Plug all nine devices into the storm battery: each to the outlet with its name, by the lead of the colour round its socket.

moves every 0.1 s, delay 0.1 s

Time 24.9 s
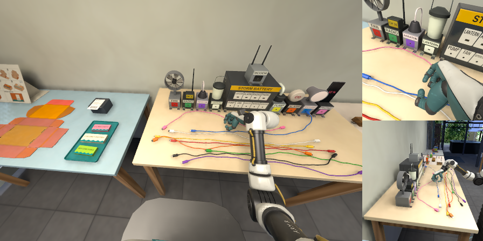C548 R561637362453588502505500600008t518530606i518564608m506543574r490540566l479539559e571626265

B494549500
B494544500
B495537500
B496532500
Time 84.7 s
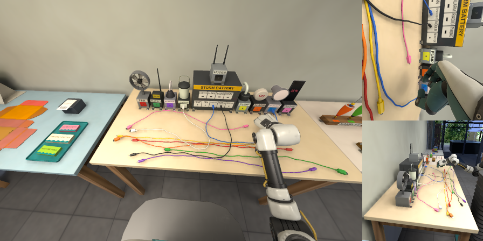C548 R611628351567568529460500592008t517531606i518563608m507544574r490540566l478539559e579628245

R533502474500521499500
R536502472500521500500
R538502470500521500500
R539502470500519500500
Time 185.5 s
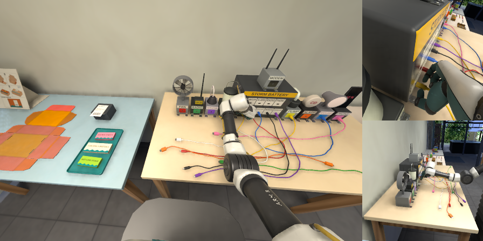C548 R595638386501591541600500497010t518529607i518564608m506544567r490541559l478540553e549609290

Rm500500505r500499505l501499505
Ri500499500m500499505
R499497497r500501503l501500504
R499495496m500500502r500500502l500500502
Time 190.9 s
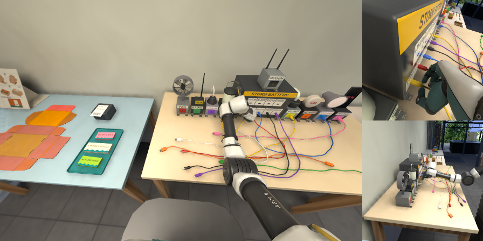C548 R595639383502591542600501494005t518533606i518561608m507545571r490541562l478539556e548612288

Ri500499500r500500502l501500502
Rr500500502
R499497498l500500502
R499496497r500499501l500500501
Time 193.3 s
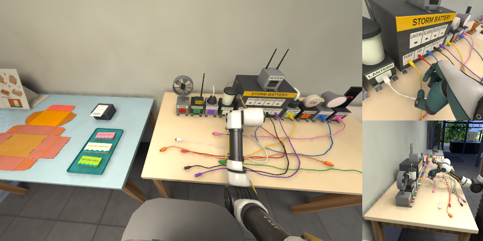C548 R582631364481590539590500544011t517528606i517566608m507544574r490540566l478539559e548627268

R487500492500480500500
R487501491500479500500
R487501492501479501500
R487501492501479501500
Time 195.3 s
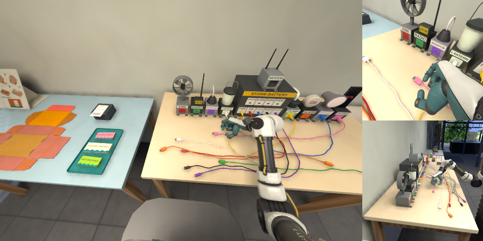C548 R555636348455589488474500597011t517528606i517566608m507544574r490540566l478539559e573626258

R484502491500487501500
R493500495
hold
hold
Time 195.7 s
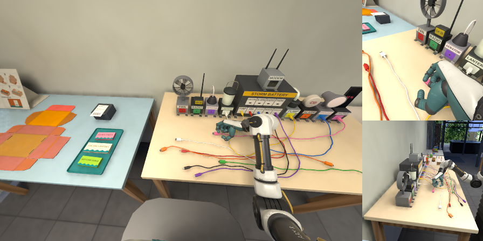C548 R550637345457588481460500591011t517528606i517566608m507544574r490540566l478539559e570627260

hold
B499502500
B498509500
B495520500
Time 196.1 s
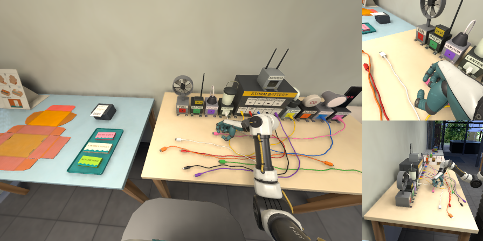C548 R550637345457588481460500592011t517528606i517566608m507544574r490540566l478539559e570627260

B492531501
B490541501
B488549501
B486555501
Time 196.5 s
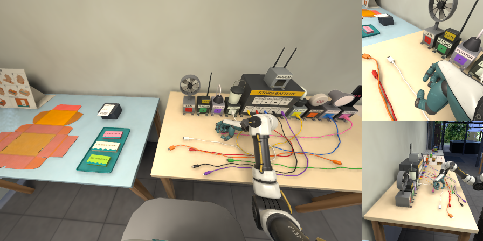C548 R549637345457588481460499592011t517528606i517566608m507544574r490540566l478539559e571627260

B485558502
B485560502
B485559501
B486557501
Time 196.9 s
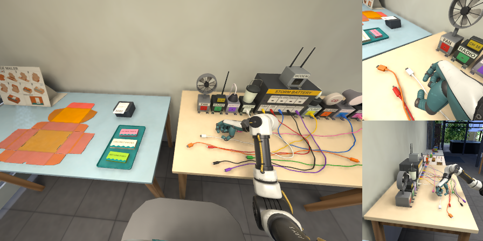C548 R550637345457588481460500592011t517528606i517566608m507544574r490540566l478539559e574627260

B487551501
B489544501
B491536501
B493526501
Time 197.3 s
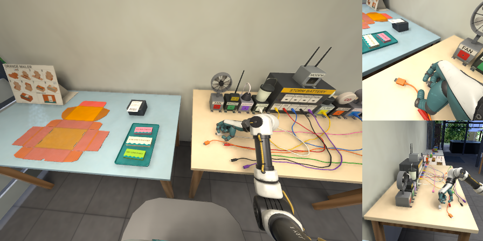C547 R551637345457588481460500592011t517528606i517566608m507544574r490540566l478539559e574626260

B496515500
hold
hold
hold
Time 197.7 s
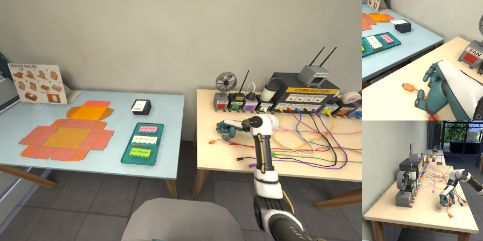C547 R551637345457588481460500592011t517528606i517566608m507544574r490540566l478539559e572626260

hold
hold
hold
hold
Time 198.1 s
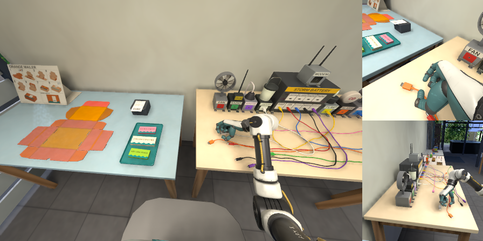C548 R550637345457588481460500592011t517528606i517566608m507544574r490540566l478539559e570627260

hold
hold
R488506496
R477514492
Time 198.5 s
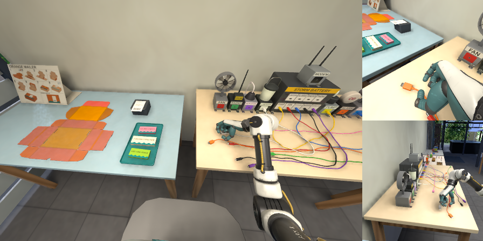C548 R550637345457588481460500592011t517528606i517566608m507544574r490540566l478539559e570627260

R473522491
R481523493
R490522496500499499500
R496517498
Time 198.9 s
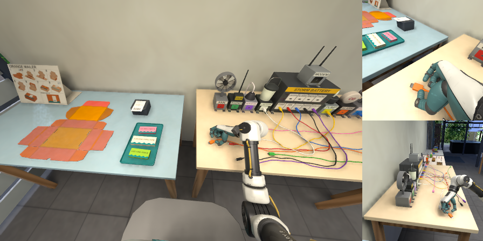C548 R542645342457588481460500592011t517528606i517566608m507544574r490540566l478539559e562631257

R499510499
hold
hold
Rt500505500i501495500
hold
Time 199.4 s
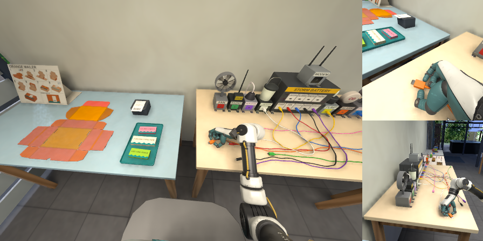C548 R542649342457588481459500591011t518528606i517566608m507544574r490540566l478539559e560632255

Ri501495500
Rt500499500i500499500
Rt500502498i500495497m500500499r500500499l500500499
Rt500508496i501491495m500500497r500500497l501500497
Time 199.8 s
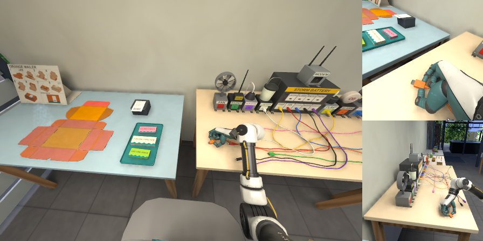C548 R542649342457588481459500591007t518531607i518562608m507544574r490540566l478539559e560632256

Rt501510495i502490495
Rt500507497i501493497m500500497r500500497l501501497
Rt500505498i501494498m500500497r500500497l501500498
Rm500500497l500500498
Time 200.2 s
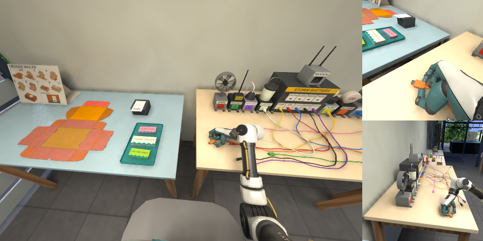C548 R542649342457588481459500591005t518532606i518561608m507544570r490540562l479540556e560632255

Rm500500497r500500497l500500498
Rm500500497l500500498
R500491500500502500500t501508497i502491496m500500497r500501497l500501498
R501476500500505500500t501508496i502491495m500500497l500501498
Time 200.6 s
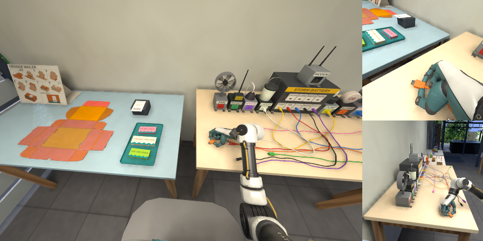C548 R542649342457588481459500591005t518532606i518561608m507544566r490540559l479540553e560632255

R507467502500510500500t501510496i502490495
R515469505500515500500m500501498r499501498l500501499
R521477508500519500500l500501499
R523483509500521500500r500501499
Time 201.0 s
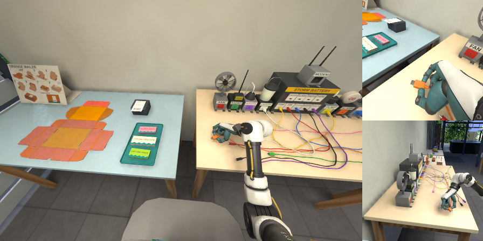C548 R546639344455588487473500596005t518532606i519561608m507545563r490541557l478541552e563631256

R522487508500522500500r500502499
R520490507500522500500
R519490507500522500500
R519491507500522500500
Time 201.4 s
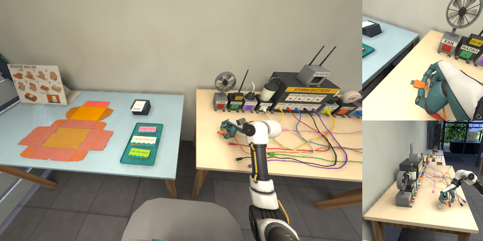C548 R554634348453588501502500600005t518532606i519561608m507545563r490543556l478542551e566631254

R518491507500522499500
R517492506500522499500
R516492506500522499500t501511495i501489494
R516492506500521500500t501513494i501487493
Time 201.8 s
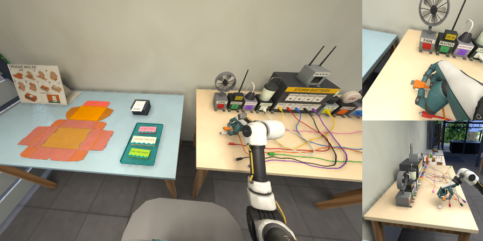C548 R562631351455588514531500595005t518532606i519561608m507545563r490543556l478542551e564631253

R515491506500521500500t501511495i501489494
R515491506500522500500t501510495i502490495
R515492506500522499500i502489494
R515492506500522499500t501513493i503487493
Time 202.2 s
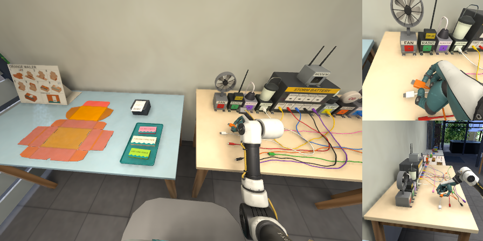C548 R568629354461588526557501582006t518532607i518561608m507545563r490543556l478542551e559632255

R515492506500521499500t500512494
R516491507500522499500t500510495i502490495
R516492507500522500500
R516491507500522500500
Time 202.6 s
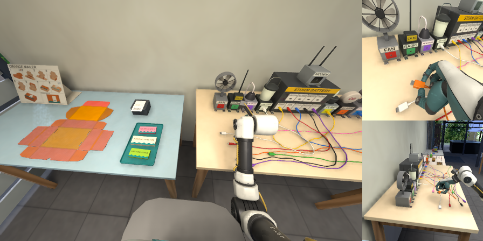C548 R575626357471588536578500563005t518532606i520561608m507545563r490543556l478542551e553631260

R516491507500521500500
R516491507500522499500
R517491508500522499500
R517490508500522499500
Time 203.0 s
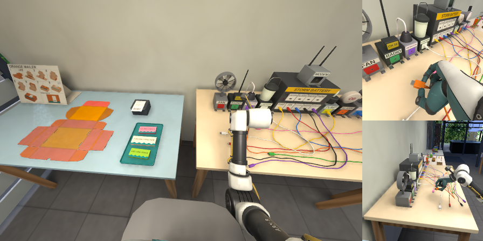C548 R583624360482588543593500538005t518532606i519561608m507545563r490543556l478542551e549629266

R519490509500521500500
R521490510500522500500
R524488511500521499500
R526487512500521499500
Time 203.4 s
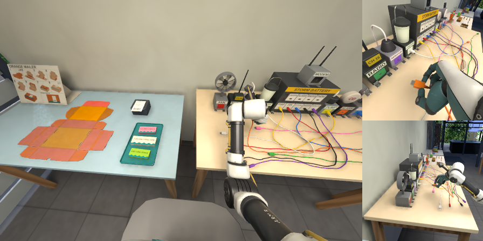C548 R591620364495588547600500510005t518532606i519561608m507545563r490543556l478542551e549624274

R522488510500516500500
R513492505500509500500
hold
hold
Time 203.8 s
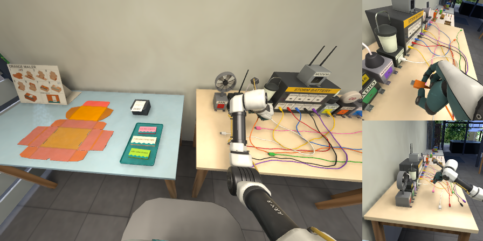C548 R599617367504589546600500492005t518532606i519561608m507545563r490543556l478542551e552618282

R498498499
hold
hold
R498499500
R498499500t502510495
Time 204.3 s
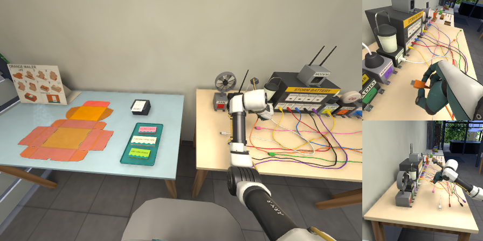C548 R599617368504588546600500492005t518532606i519561608m507545563r490543556l478542551e552618282

hold
hold
hold
B501495500
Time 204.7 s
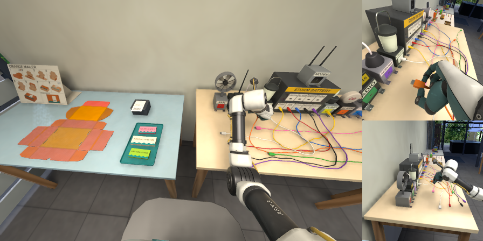C548 R599618368504588546600500492005t519532606i519561608m507545563r490543556l478542551e552618282

B503486500
B506474500
B508464499
B510455499
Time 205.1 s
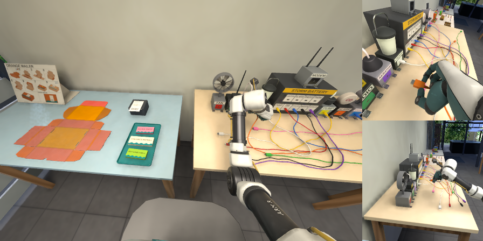C548 R600617368504588547600500492005t519532606i519561608m507545563r490543556l478542551e552618282

B511447499
B513441500
B514438499
R499498499 B514436499
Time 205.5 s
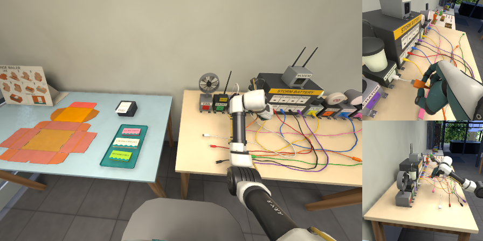C548 R599618368504588547600500492005t519532606i519561608m507545563r490543556l478542551e549618281

B514435499
B514435500
B513439499
B512444499
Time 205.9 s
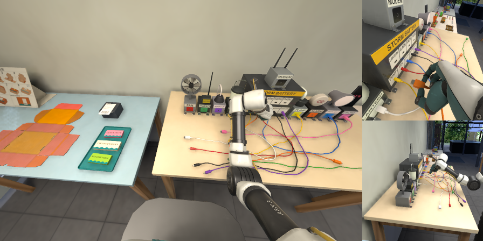C548 R599618368504588546600500492005t519532606i519561608m507545563r490543556l478542551e548618281

B511450499
B509458500
B507468500
B505479500
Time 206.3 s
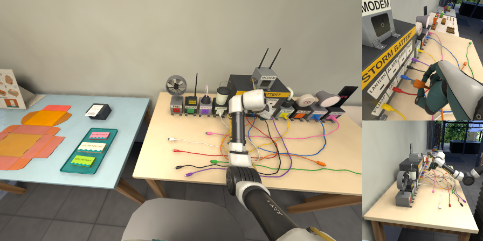C548 R598618368503589546600500492005t519532606i519561608m507545563r490543556l478542551e548618281

B502489500
hold
hold
hold
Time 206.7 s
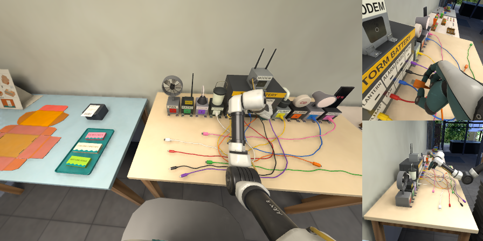C548 R598617368504588546600500492005t519532606i519561608m507545563r490543556l478542551e550618282

hold
hold
hold
hold
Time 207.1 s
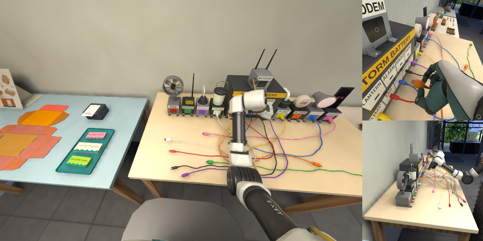C548 R599618368504589546600500492005t519532606i519561608m507545563r490543556l478542551e552618282

hold
hold
hold
R499503515498500498500
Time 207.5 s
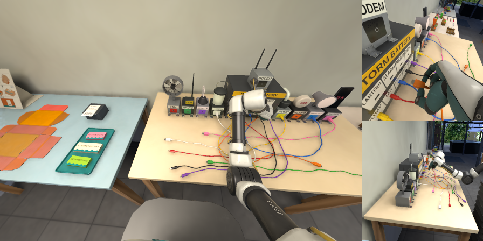C548 R599618368504588546600500492005t519532606i519561608m507545563r490543556l478542551e552618282

R499508529497500497500
R499507535497500497500
R500503527t501512495i501488493
R500499515t502514493i502486491
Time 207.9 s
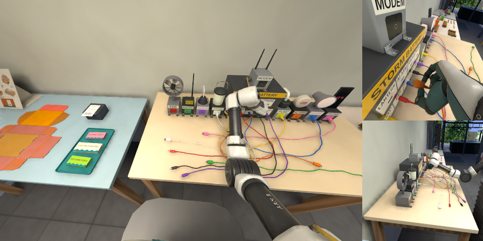C548 R599621378506590543600497492005t519532606i519561608m507545563r490543556l478542551e550613287

Rt502516492i503484490
Rt501512494i502488493m500500499l500500499
Rt500510496i501490495
hold
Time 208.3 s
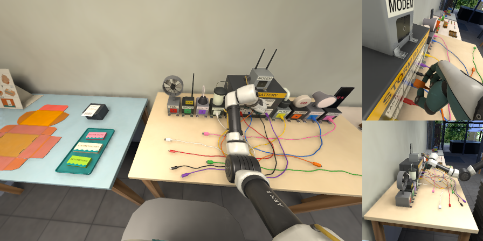C548 R599621380507590543600497492006t519532607i518561608m507545562r490543556l478542551e550610290

hold
hold
R499497502500495499500
R500497504499492498500
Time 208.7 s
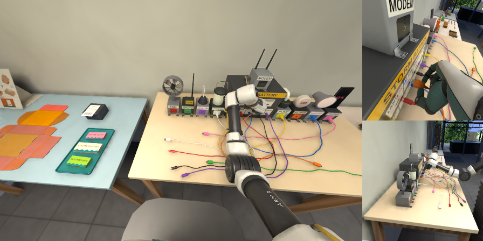C548 R599621380507590543600497492005t519532607i519561608m507545562r490543556l478542550e550610290

R500497504499493498500
R500498504
R499498503
R499498502
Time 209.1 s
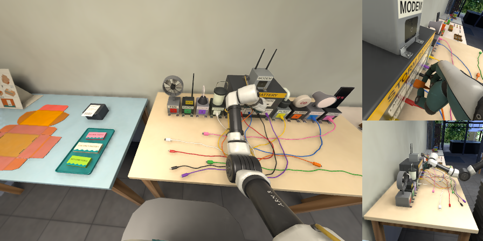C548 R599621382505590543600495500005t519532607i519561608m507545562r490543556l478542550e551610290

R498497503t501511495i502489494m500500501l500500501
Rt501513493i502487492
R498498503t501515492i502485491
Rt502517491i503483490l501500500
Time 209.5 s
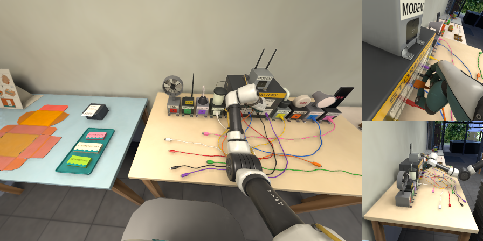C548 R599620383505590543600495500005t519532607i518561608m507545563r490543556l478542551e551609291

Rt502518490i503481488
Rt503520489i500479485
hold
Ri505480486
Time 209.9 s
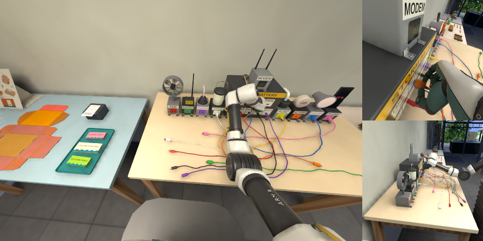C548 R599620384505590543600495499005t518532607i518561608m507545563r490543556l478542551e551609291

hold
hold
hold
hold
hold
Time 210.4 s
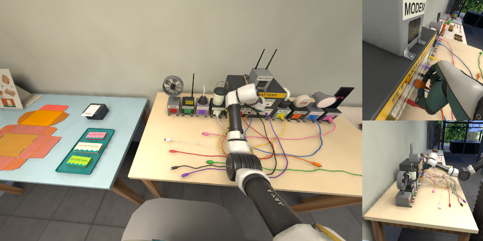C548 R599620384505590543600495500005t518532607i518561608m507545563r490543556l478542551e551609291

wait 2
Ri504481487
R498498501
R498498503t502519488i504481488
R497498504
R497498505
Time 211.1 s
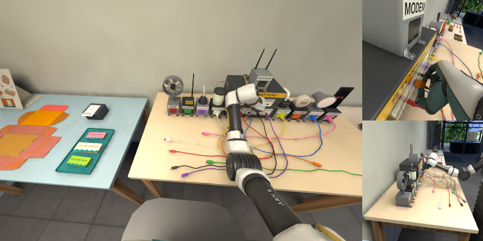C548 R599621384505590543600495499005t518532607i519561608m507545563r490543556l478542551e551608291

R497498506
R497498506t503519490i504481488
hold
hold
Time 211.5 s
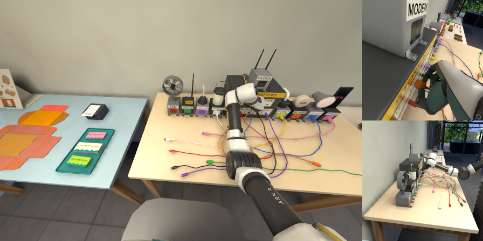C547 R599620385505590543600495499005t518532606i518561608m507545563r490543556l478542551e551607293

R497498503500499500500
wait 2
R498498501
R500498500t502514493i503485492
Rt501505498i501495498
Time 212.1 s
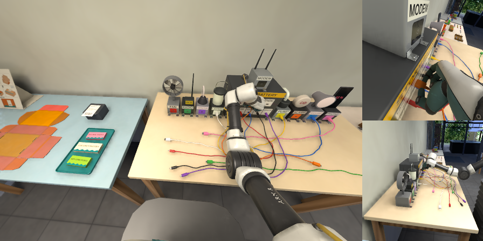C547 R599620386505590543600495500005t518532607i518561608m507545563r490543556l478542551e550607293

Rt500499500i500501500
Rt500497500i500503500
Rt500495500i499505500
hold
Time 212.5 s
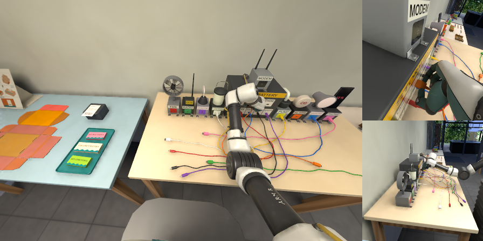C548 R600620385505590543600495500008t517531607i518563608m507545563r490543556l478542551e551607292

Rt500498500m500499502r500499501l500499501
Rm500499505r500499502
Rm500498507r500498506l501498505
Ri500500499m500499507r500499504l501499504
